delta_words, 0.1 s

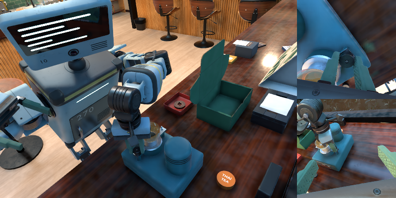R -347 328 365, 89 42 -15, -19 7 -98, 110. L -101 516 417, 0 100 -1, -100 0 4, 27. Base. Camera 650, -7 60 80, 99 12 0

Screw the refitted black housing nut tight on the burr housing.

R right 0 L right 0 cw 24 close 7 B500500500
